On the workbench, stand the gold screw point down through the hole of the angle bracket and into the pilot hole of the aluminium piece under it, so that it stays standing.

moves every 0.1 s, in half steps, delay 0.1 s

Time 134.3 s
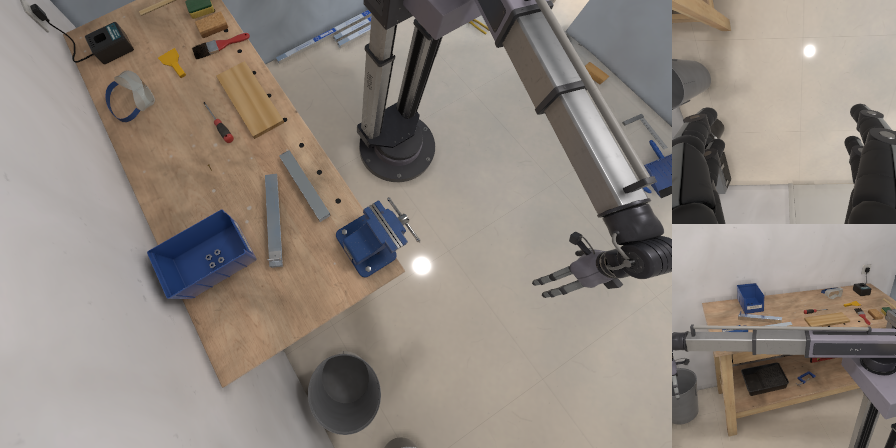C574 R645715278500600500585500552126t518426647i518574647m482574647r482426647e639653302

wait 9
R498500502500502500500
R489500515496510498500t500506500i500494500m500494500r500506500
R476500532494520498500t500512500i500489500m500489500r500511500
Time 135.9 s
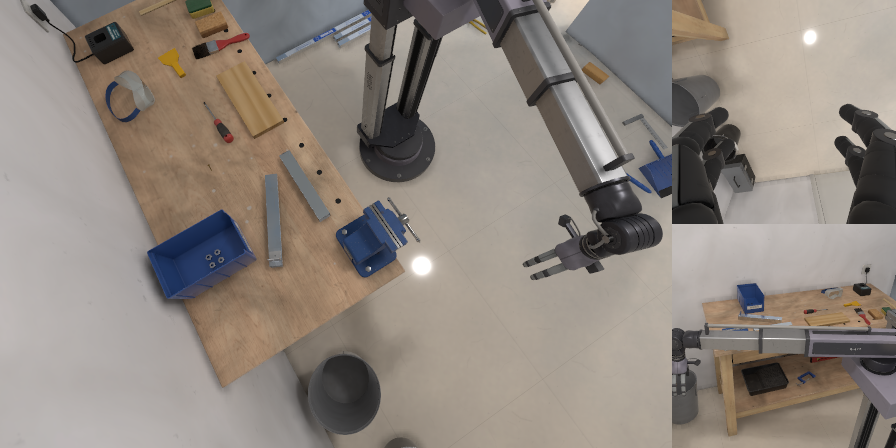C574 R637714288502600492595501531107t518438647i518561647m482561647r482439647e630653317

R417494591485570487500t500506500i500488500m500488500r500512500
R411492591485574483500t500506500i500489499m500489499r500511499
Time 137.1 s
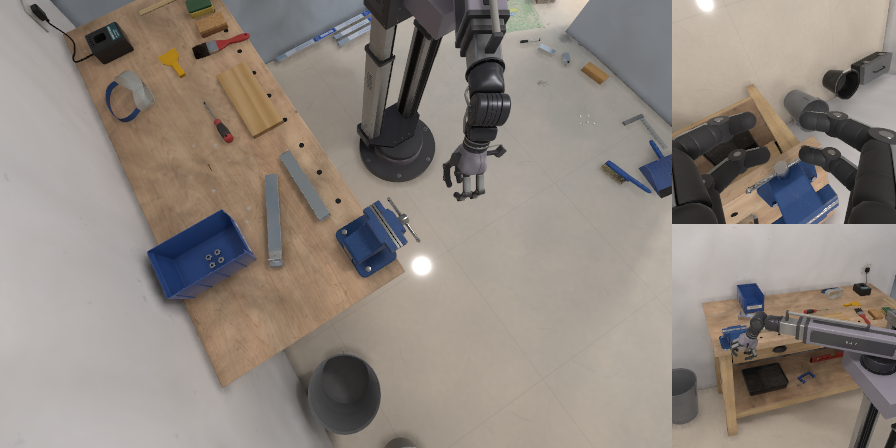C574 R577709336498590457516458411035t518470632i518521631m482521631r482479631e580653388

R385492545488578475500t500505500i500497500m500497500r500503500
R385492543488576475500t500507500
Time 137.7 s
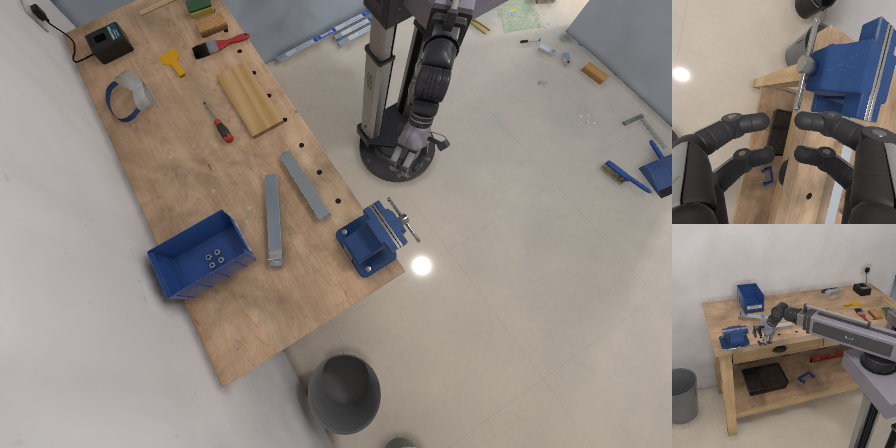C574 R540706350486586452434455440020t518481631i518517631m482517631r482483631e556653404

R382496532486570477500t500501500i500501500m500501500r500499500
R382496532486570477500i500502501m500502501r500498501
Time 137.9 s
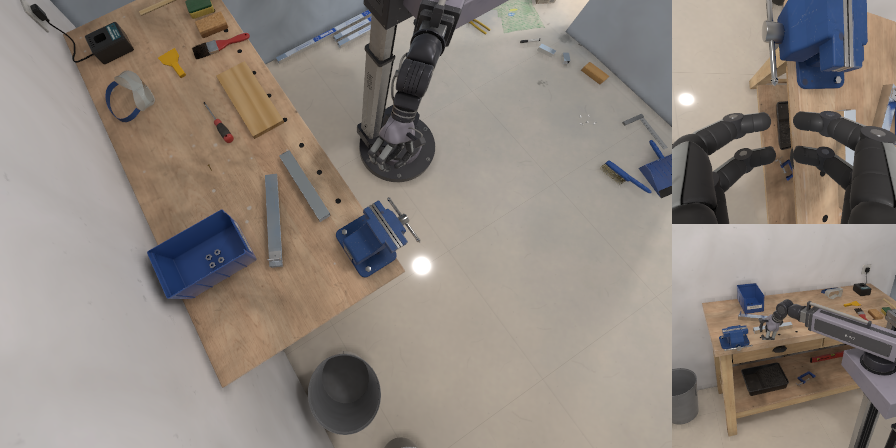C574 R527706354481585451417460462017t518482630i518515630m482515630r482485630e549653407

R384496529484568477500
R382496530482568477500
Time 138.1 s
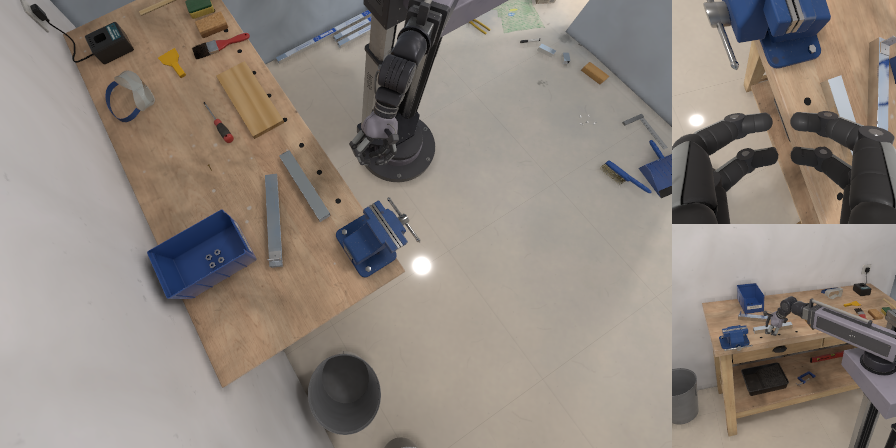C574 R514705358476585452407467487016t518483630i518515630m482515630r482485630e540653409

R382496528482566479500
R384496527482564479500
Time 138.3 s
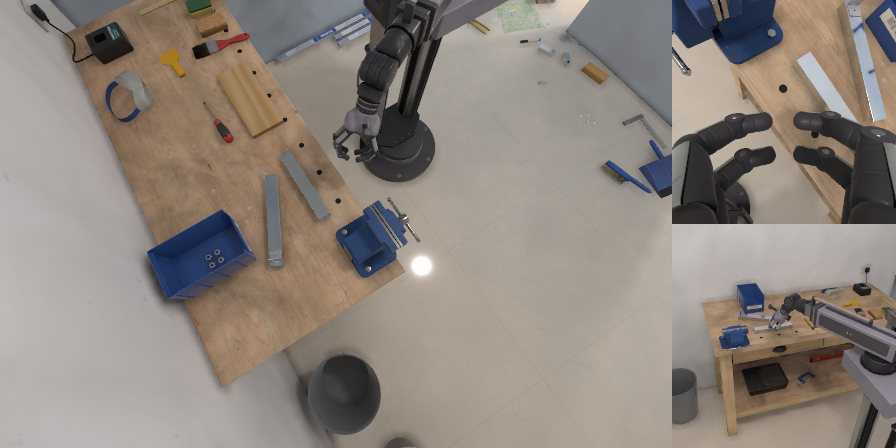C574 R501705361472584453404475513018t518483631i518516631m482516631r482484631e532653411

R380498528482564479500
R382498526482564479500
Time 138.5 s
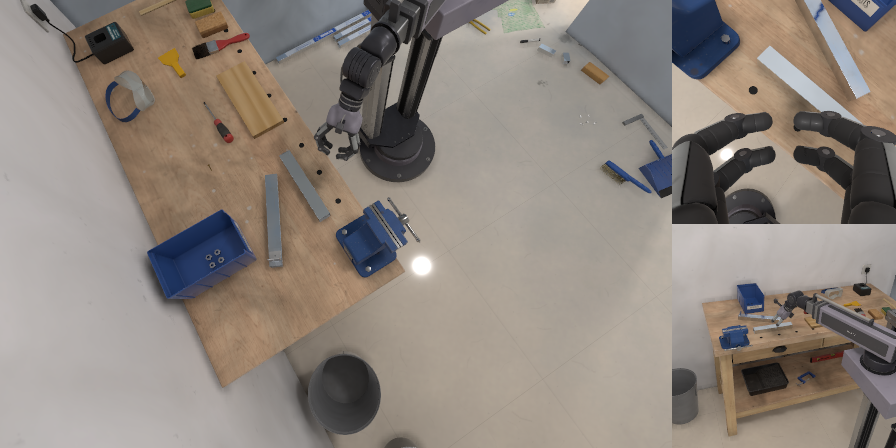C574 R489704364468583455408485537018t518483631i518516631m482516631r482484631e523653412

R382498526480564480500
R380498526478564480500
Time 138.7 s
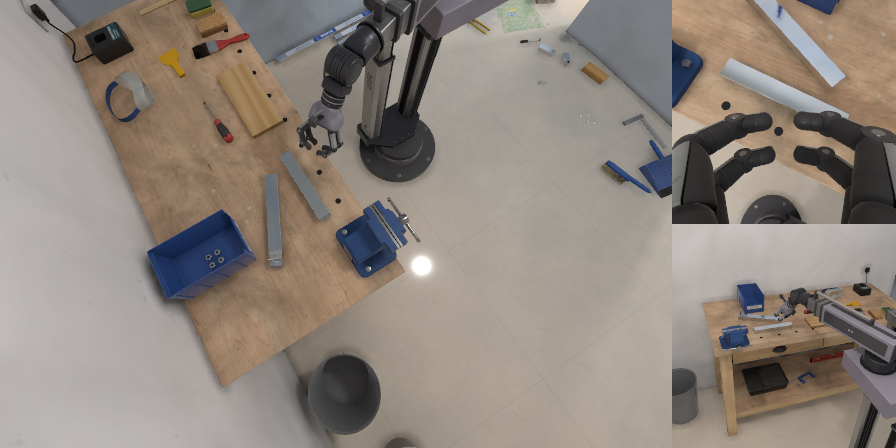C574 R476704367464583457418495558018t518483631i518516631m482516631r482484631e514653413

R378498524478562480500
R381498522478560482500
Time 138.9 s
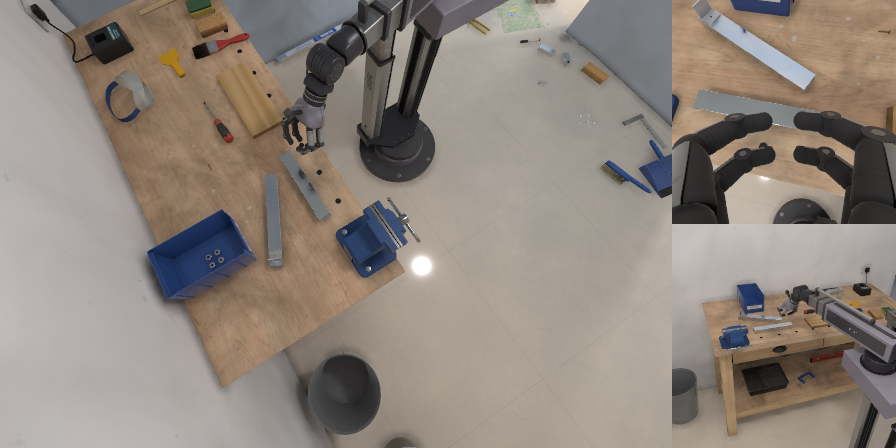C574 R463704370461583459434506575018t518483631i518516631m482516631r482484631e504653413

R377498520476560482500
R379498520476558482500
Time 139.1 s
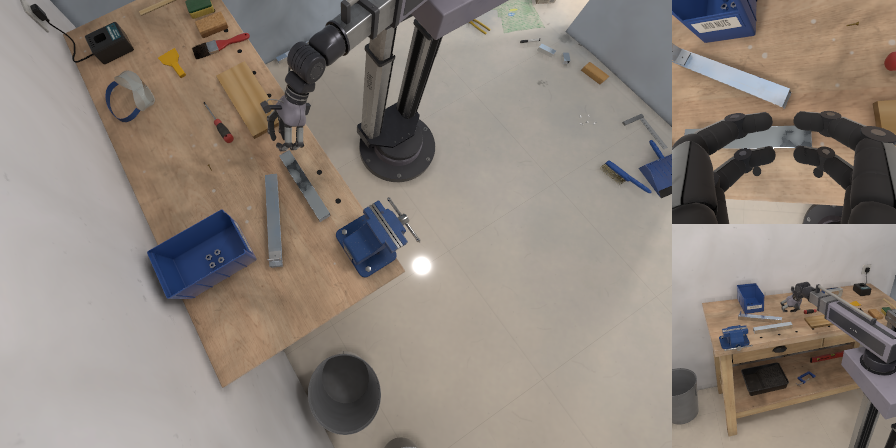C574 R450704373458582461453517587018t518483631i518516631m482516631r482484631e494653414

R379500518476558482500
R381500516476558482500
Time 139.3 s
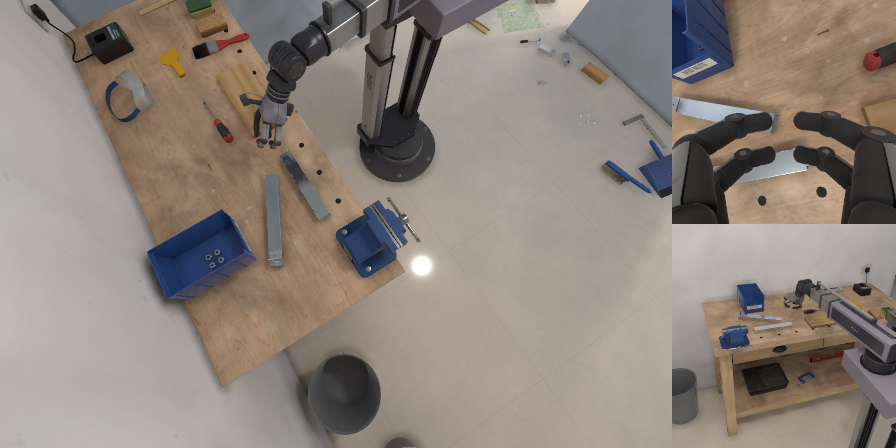C574 R437704375456582463474528593018t518483631i518516631m482516631r482484631e483653414

R379500514476556482500
R377500512474556482500
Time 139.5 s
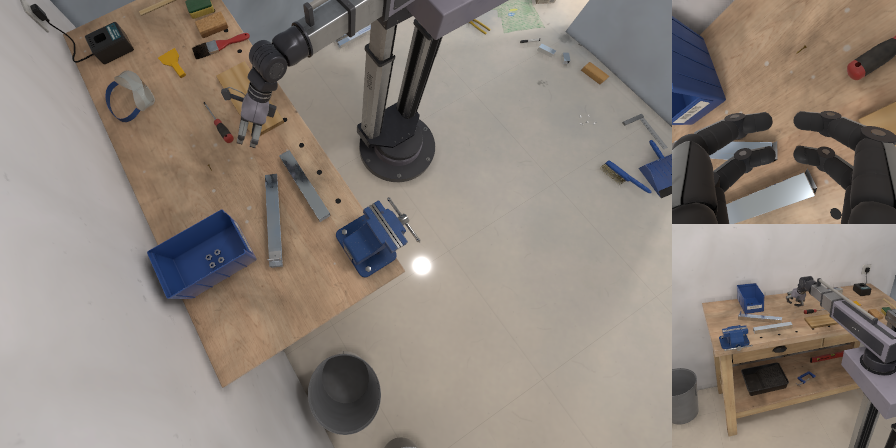C574 R424704377454582466496537593018t518483631i518516631m482516631r482484631e472653413

R376498508475556484500
R378498506475554484500
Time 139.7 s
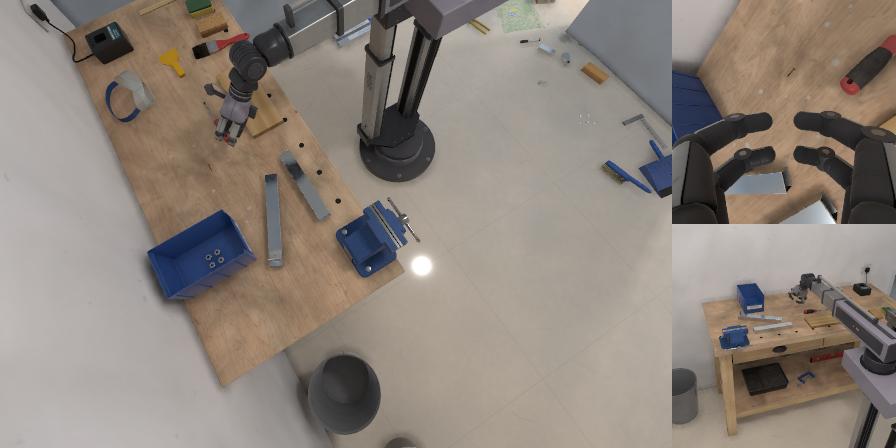C574 R411704379453582467518545588018t518483631i518516631m482516631r482484631e460653413

R394500505477548486500
R410500503481540487500
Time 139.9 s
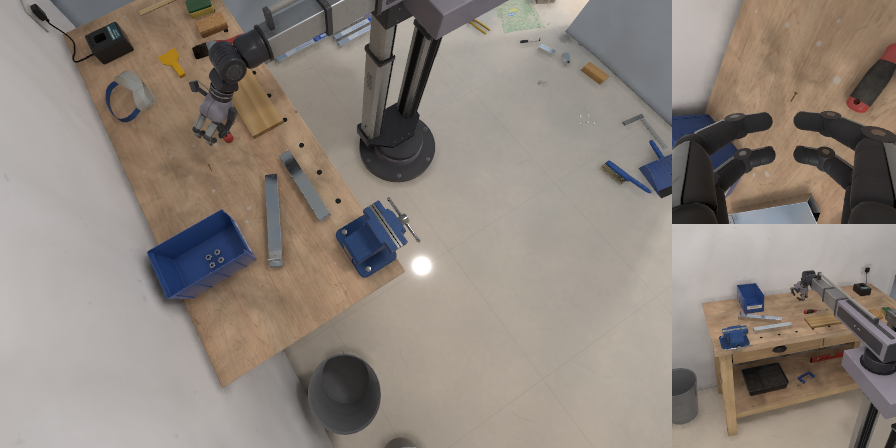C574 R397703379452582469537551577018t518483631i518516631m482516631r482484631e448653412

R430498500485530491500
R450498498490522495500
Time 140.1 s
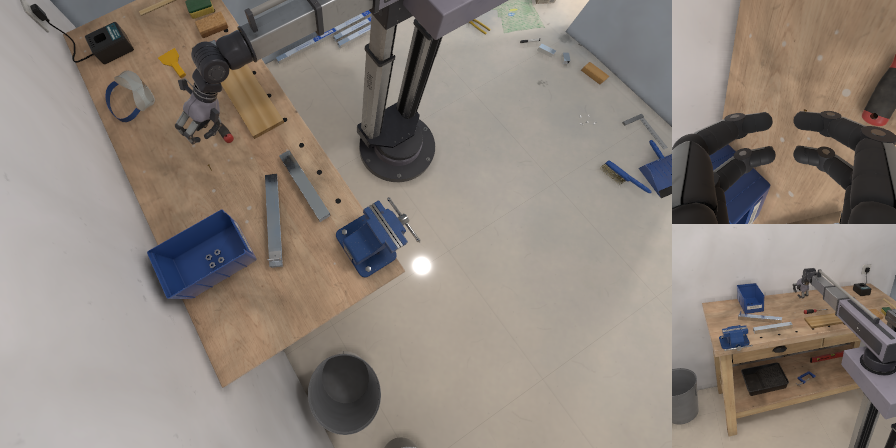C574 R387704380451582470551554566018t518483631i518516631m482516631r482484631e439653411

R474498500
R492500501498504500500
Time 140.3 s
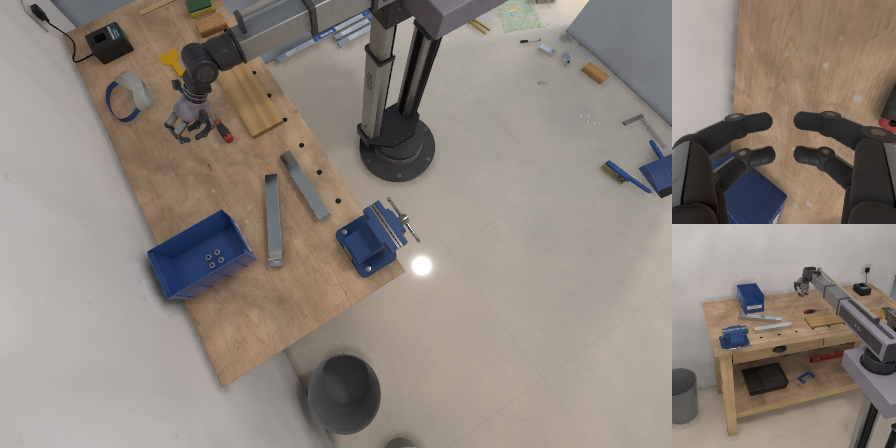C574 R382704380451582471558556560018t518483631i518516631m482516631r482484631e434653410

hold
hold
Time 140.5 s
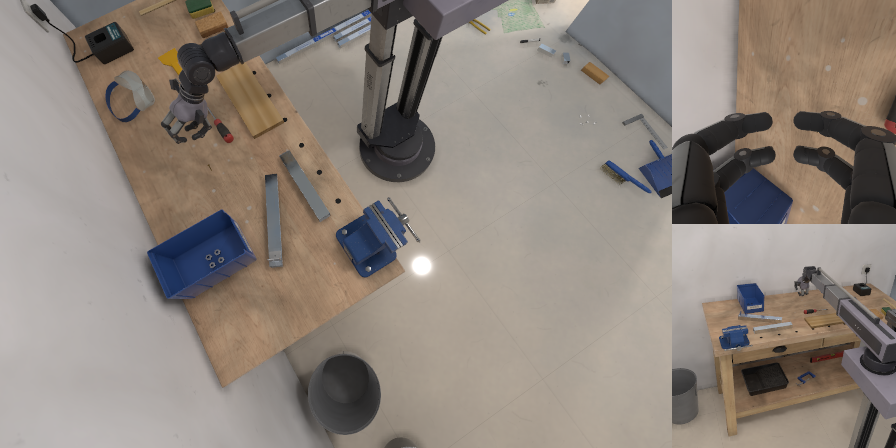C574 R380703380450582471559556558018t518483631i518516631m482516631r482484631e433653410

hold
R500510500e500510500
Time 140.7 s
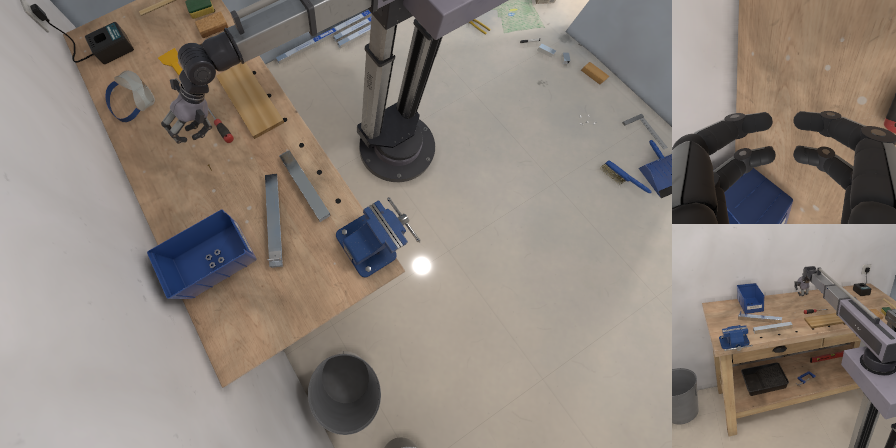C574 R381703380450582471559556558018t518483631i518516631m482516631r482484631e433653410

R500526500e500526500
R500542500e498540498
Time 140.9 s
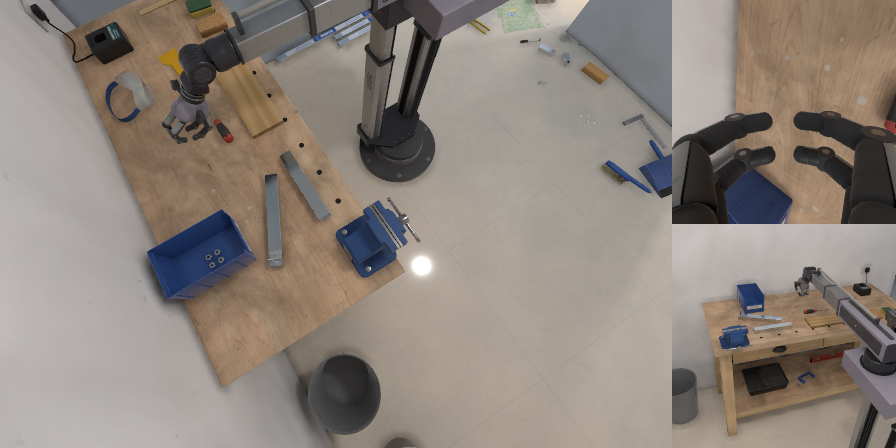C574 R381705380450582471559556558018t518483631i518516631m482516631r482484631e433654410

R500554500e496546496
R500558500e492546495
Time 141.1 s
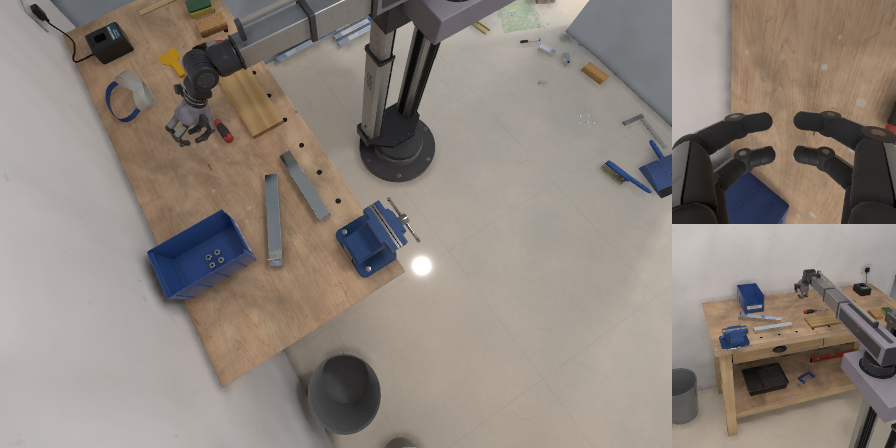C574 R381710380450582471559556558018t518483631i518516631m482516631r482484631e433658410

R500558500e494544496
R500554500e496544498
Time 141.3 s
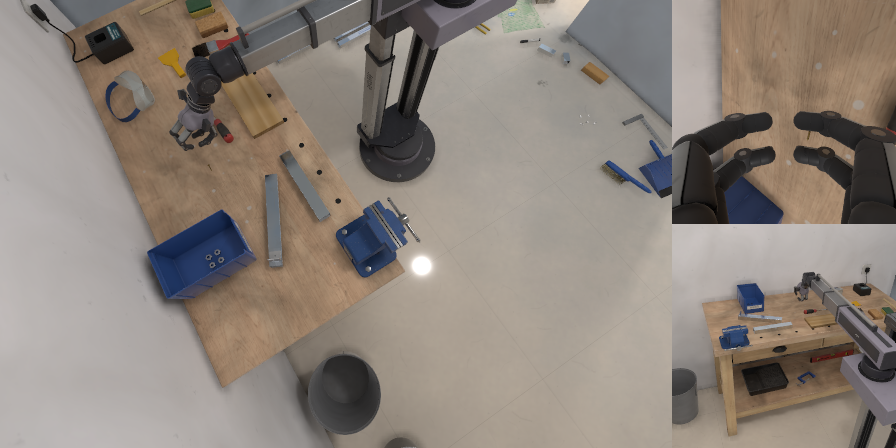C574 R381715380451583472560555559018t518483631i518516631m482516631r482484631e432663410

R500544500e502544502
R500530500e504534502
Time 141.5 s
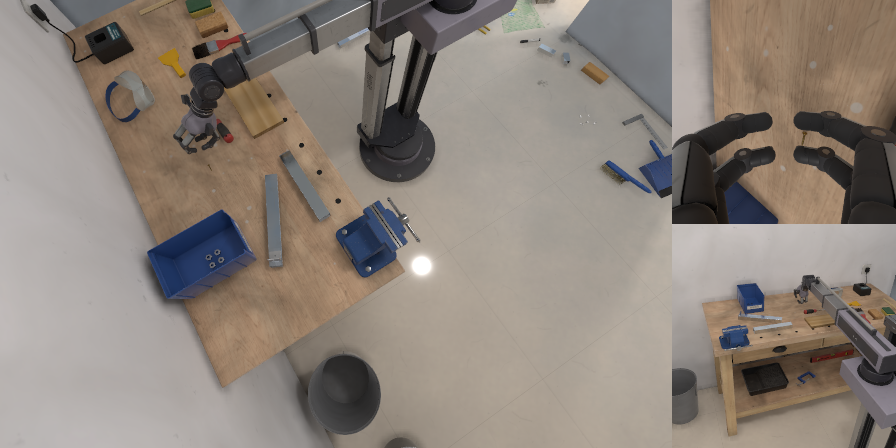C574 R381720380451583472560555559018t518483631i518516631m482516631r482484631e432668410

hold
hold
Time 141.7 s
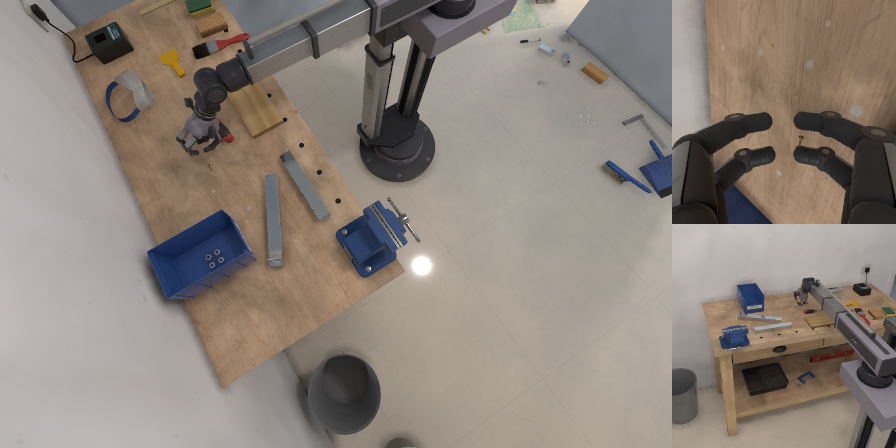C574 R381723380450582471559556558018t518483631i518516631m482516631r482484631e433672410

hold
hold
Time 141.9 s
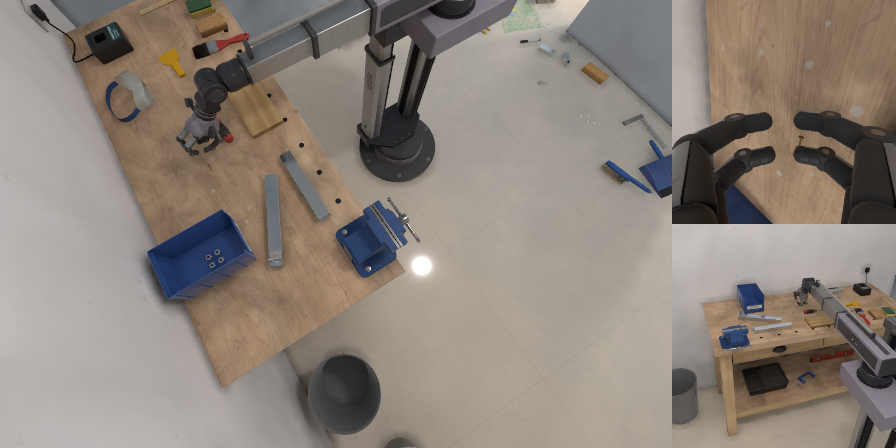C574 R381723380450582471559556558018t518483631i518516631m482516631r482484631e433672410

hold
R500506498504500494500
R500514496507500487500
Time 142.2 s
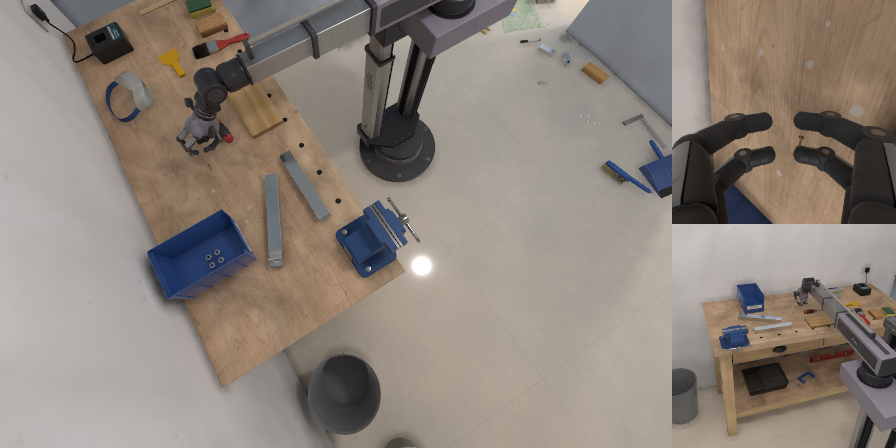C574 R381723380450582471559556558018t518483631i518516631m482516631r482484631e433672410

R499522492509502483500
R499528490512502477500
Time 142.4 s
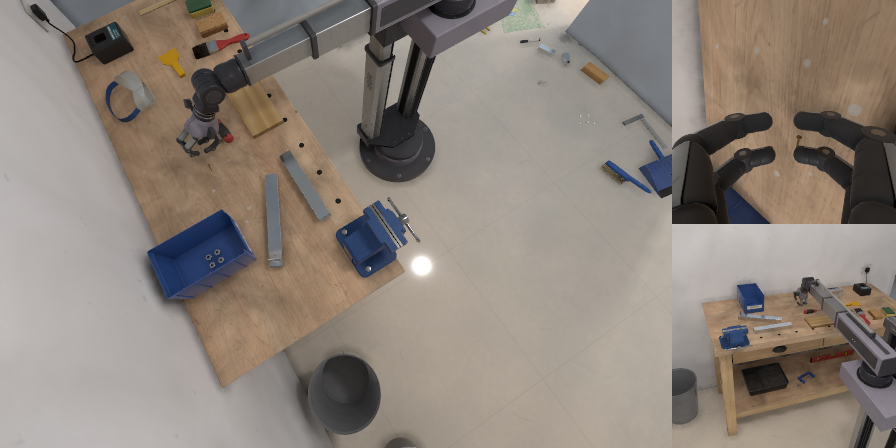C574 R381724380454584473561552559018t518483631i518516631m482516631r482484631e431672409

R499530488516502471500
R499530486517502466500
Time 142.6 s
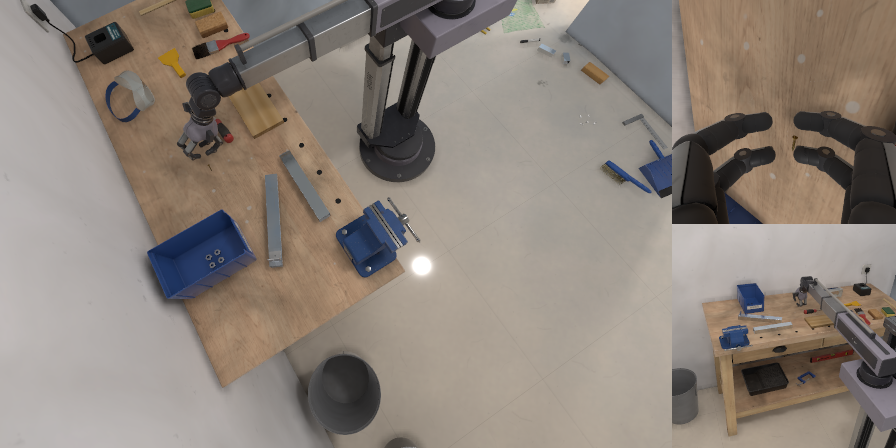C574 R381727379460589477565545561018t518483631i518516631m482516631r482484631e427672406

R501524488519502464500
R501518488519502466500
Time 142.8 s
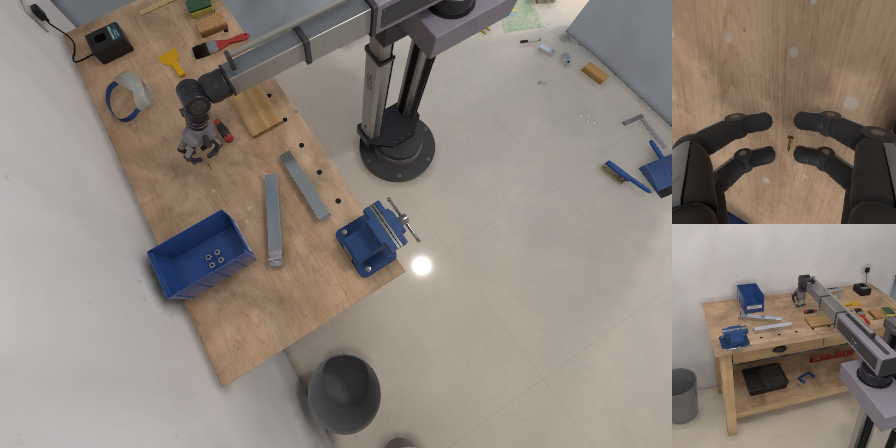C574 R381730377471594483571533563018t518483631i518516631m482516631r482484631e420672401

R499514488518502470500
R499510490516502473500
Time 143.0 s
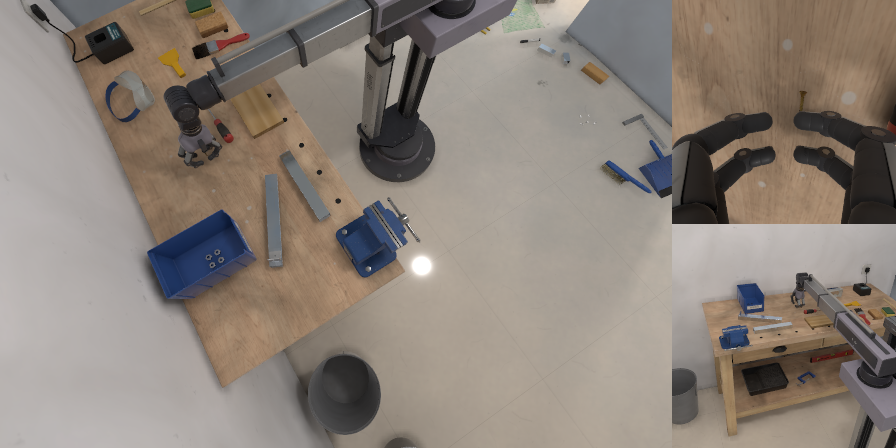C574 R382732376483598490574519564018t518483631i518516631m482516631r482484631e413672396

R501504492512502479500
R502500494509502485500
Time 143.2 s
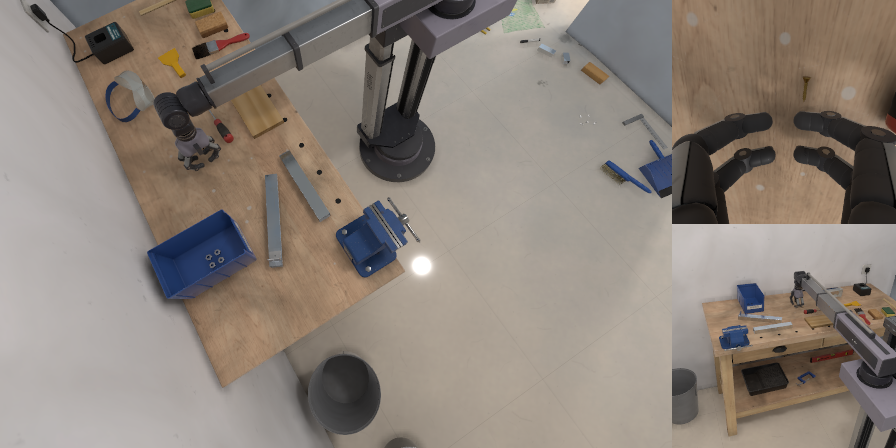C574 R382734376493600496576508564018t518483631i518516631m482516631r482484631e407672391

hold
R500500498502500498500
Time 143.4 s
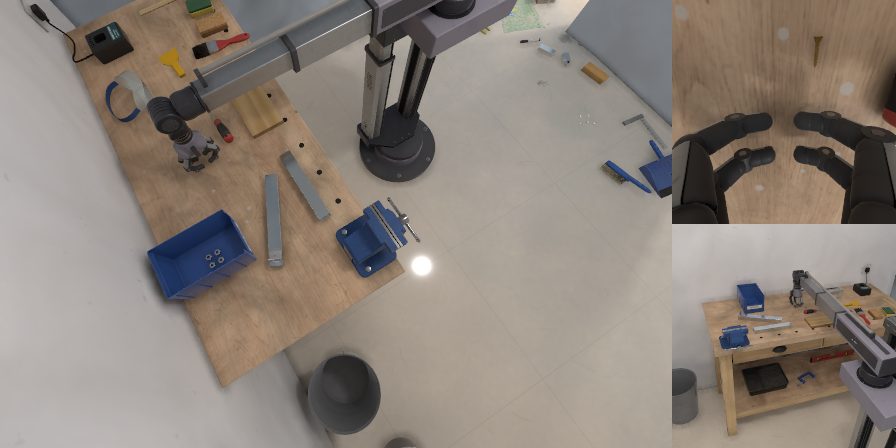C574 R382734375499600499577501564018t518483631i518516631m482516631r482484631e404672389

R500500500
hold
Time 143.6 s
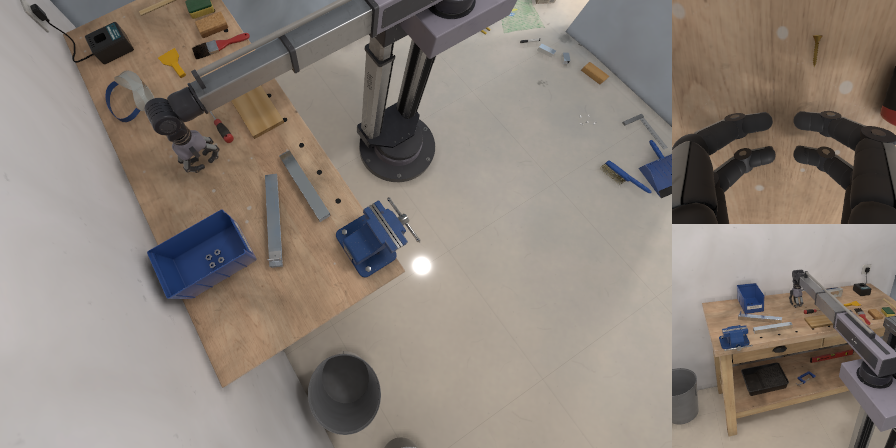C574 R382734375500600500577500564018t518483631i518516631m482516631r482484631e404672388

R498500502
R493500515
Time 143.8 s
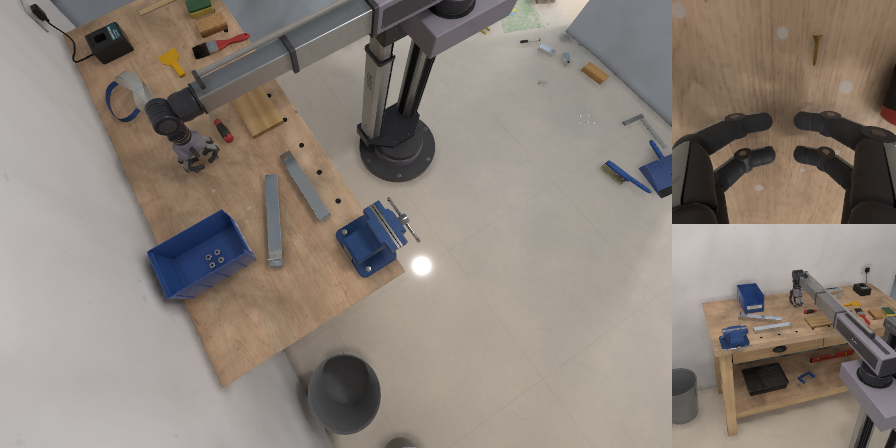C574 R382734375500600500577500564018t518483631i518516631m482516631r482484631e404672388

R486500531
R478500552
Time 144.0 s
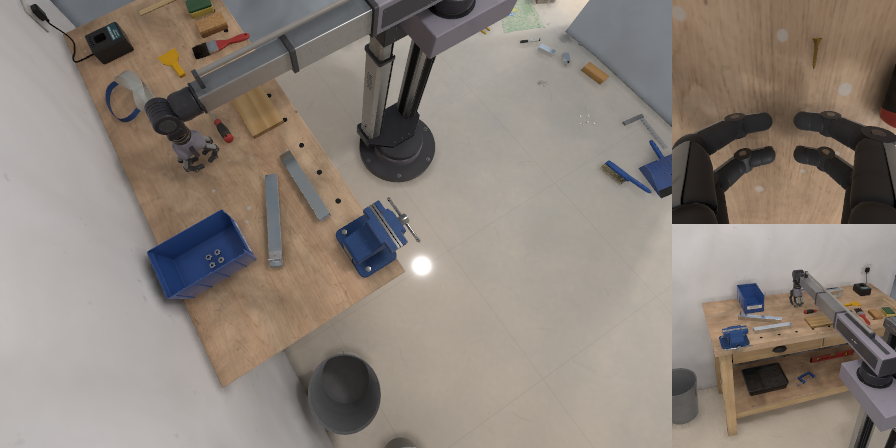C574 R382734376500600500577500564018t518483631i518516631m482516631r482484631e403672389

R471500567500502500500
R470500573
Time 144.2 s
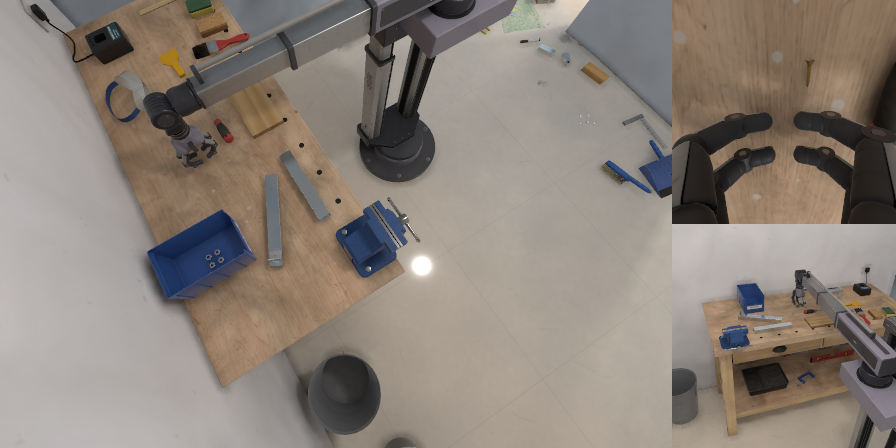C574 R380734381500600500577500564018t518483631i518516631m482516631r482484631e401672394

R472500571500502500500
R477500558
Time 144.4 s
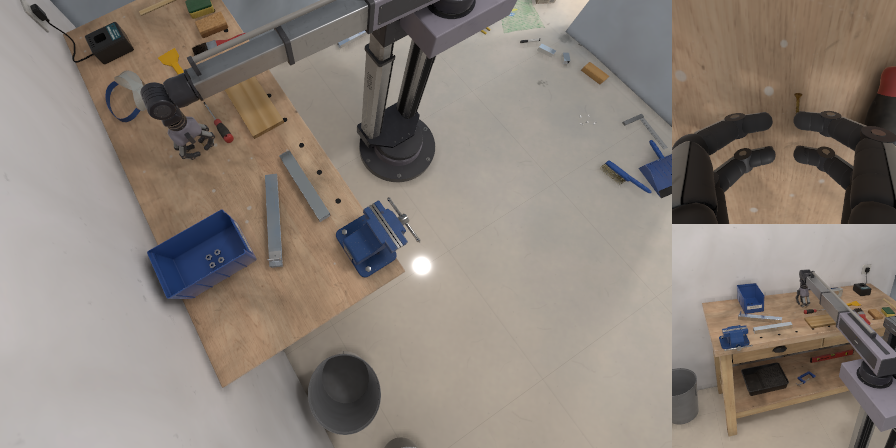C574 R376734389500600500578500563018t518483631i518516631m482516631r482484631e399672401

R483500539
R490500521
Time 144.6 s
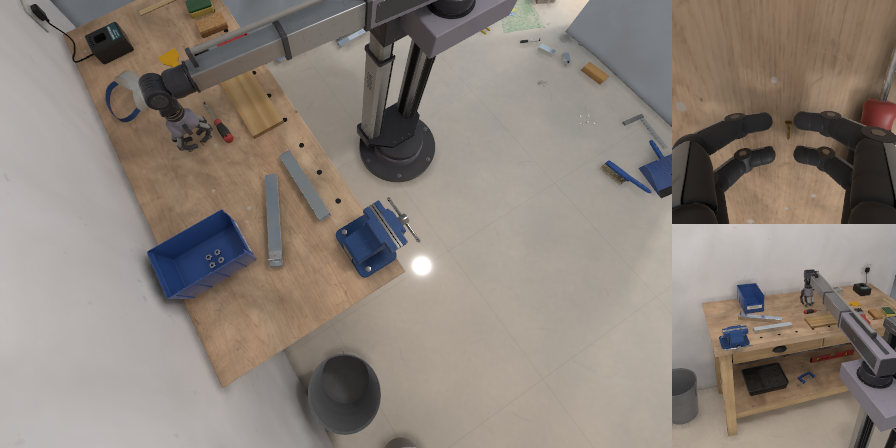C574 R374734395500600500578500563018t518483631i518516631m482516631r482484631e396672407

R497500508
hold
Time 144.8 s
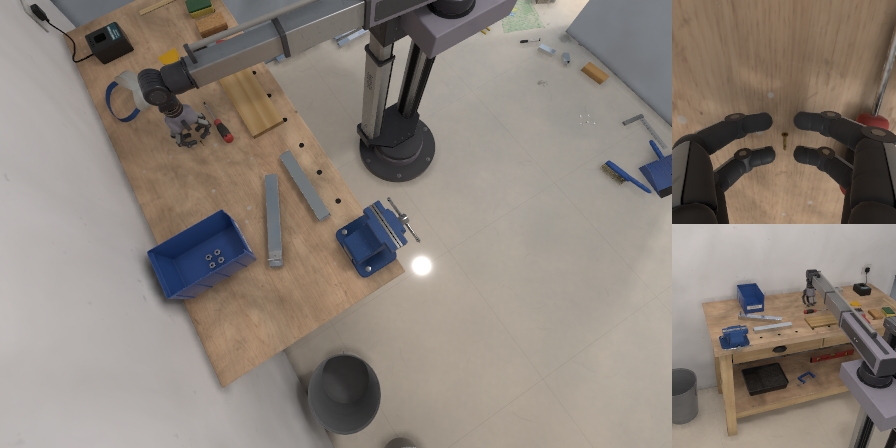C574 R373734398500600500578500563018t518483631i518516631m482516631r482484631e395672409

R500500500
hold
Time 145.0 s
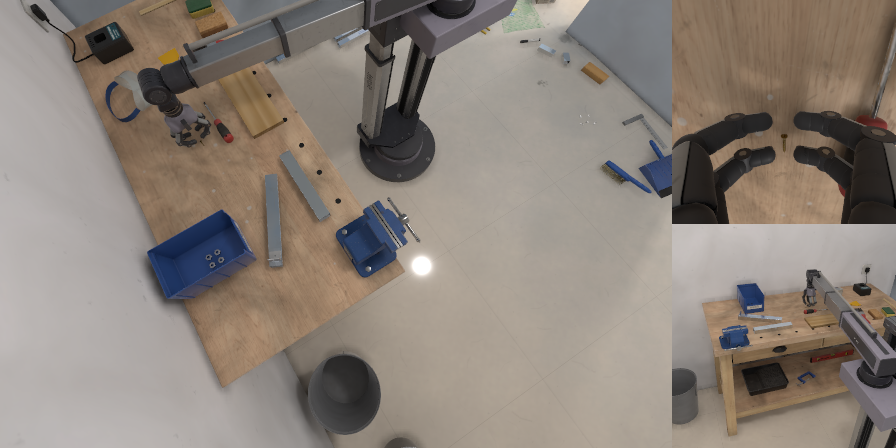C574 R373734398500600500578500563018t518483631i518516631m482516631r482484631e395672409

R500510500e500510498
R500522500e500522498
R500530500e500530498
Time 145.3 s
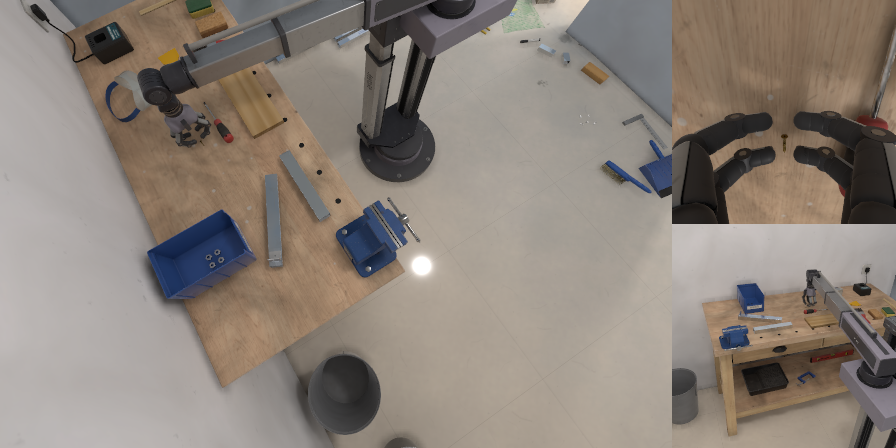C574 R373734398500600500578500563018t518483631i518516631m482516631r482484631e395673409

R500524500e500524498
hold
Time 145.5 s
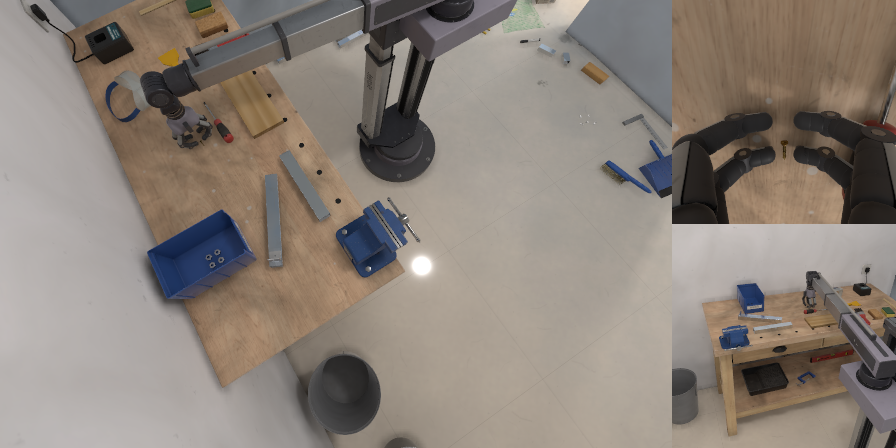C574 R373738398500600500578500563018t518483631i518516631m482516631r482484631e395676409

hold
Ri500501501m500501501
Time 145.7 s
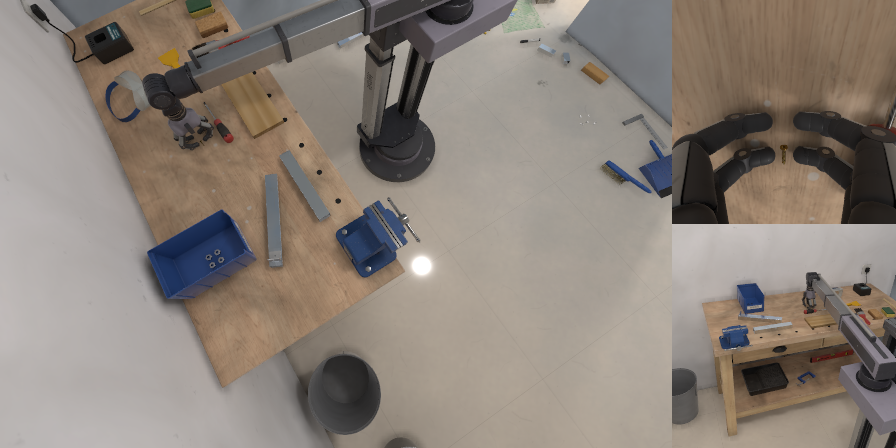C574 R373739399500600500578500563017t518483630i518516630m482516630r482483630e395677409

Rr500499501
Ri500502501m500502501
Rt500504501i500497501m500497501r500504501
Rt500505501i500496501m500496501
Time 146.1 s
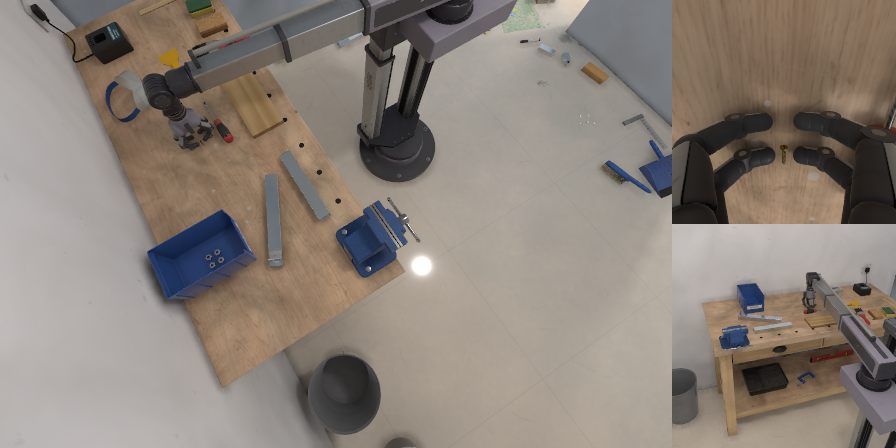C574 R373739398500600500578500563017t518483630i518516630m482516630r482483630e395677409

hold
Rt500503500i500495500m500496500r500505500
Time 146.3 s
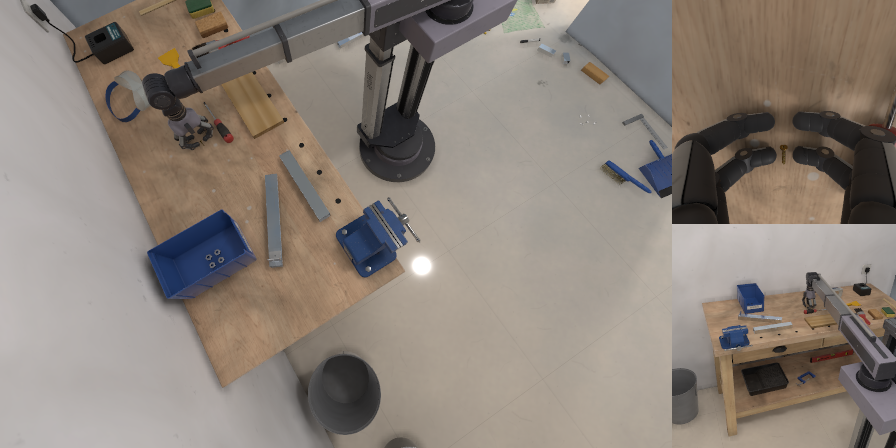C574 R373739399500600500578500563013t518486630i518515630m482515630r482486630e395677409

R498502498t500503500i500495500m500496500r500505500
Rm500496501
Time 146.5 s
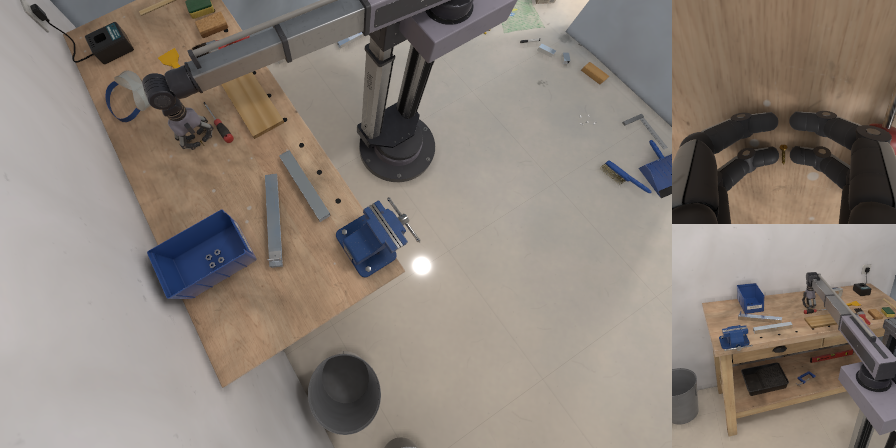C574 R373739399500600500578500563008t518488630i518512630m482512630r482487630e395677409

Rt500503501i500496501m500496501r500504501
Rt500503501i500496501m500496501r500504501
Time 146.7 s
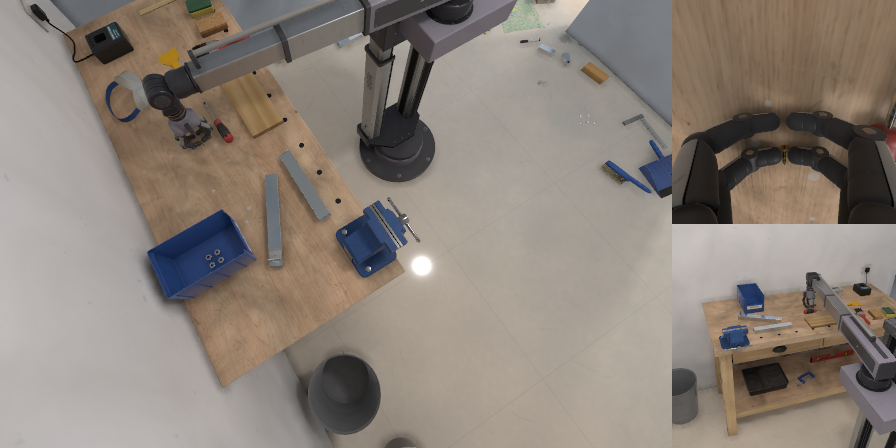C574 R373739398500600500578500563003t518490630i518509630m482510630r482491630e395677409

Rt500503501i500496501m500496501r500504501
Rt500504501m500501501r500499501
